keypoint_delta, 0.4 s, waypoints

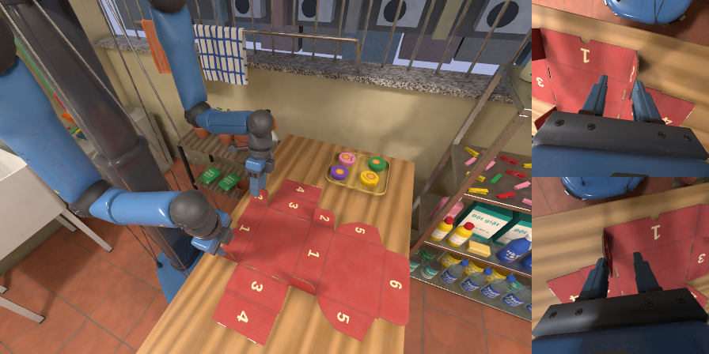R -139 583 329, 11 97 22, 40 -24 88, 40. L -52 583 524, -10 97 -23, 40 25 88, 40. Base. Camera 1574, -3 71 70, 100 5 0

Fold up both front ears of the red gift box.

R511543522520494547514476533 L490543476478494455484476469 B500500500
